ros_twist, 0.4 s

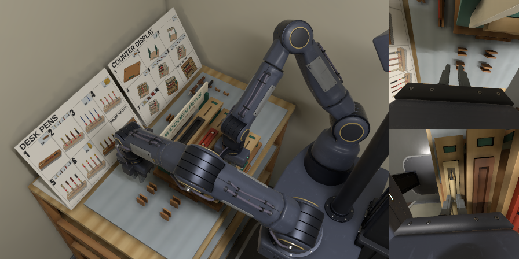R 343 39 916, 0 0 -100, 100 0 0, 12. L 574 248 944, 0 0 -100, -100 0 0, 18. Base. Camera 67 712 2058, 32 -52 -79, -84 -54 1

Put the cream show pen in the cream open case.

right_twist: {linear: {x: 0.000, y: -0.001, z: -0.002}, angular: {x: 0.00, y: 0.00, z: 0.00}}
right_gripper: {position: 0.027}
left_twist: {linear: {x: 0.000, y: 0.000, z: 0.000}, angular: {x: 0.00, y: 0.00, z: 0.00}}
left_gripper: {position: 0.018}
cmd_vel: {linear: {x: 0.000, y: 0.000}, angular: {z: 0.000}}
